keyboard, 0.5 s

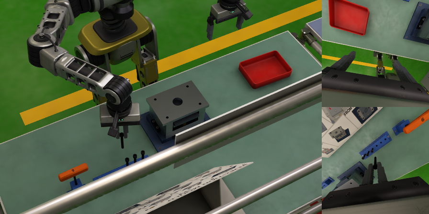R -93 1244 840, 0 100 1, -100 0 -8, 12. L 248 1241 1281, 0 100 0, -89 0 -46, 110. Base. Camera 2374, 2 80 60, 100 -2 0

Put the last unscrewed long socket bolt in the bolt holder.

R> a14 f69 s16 e51 x12
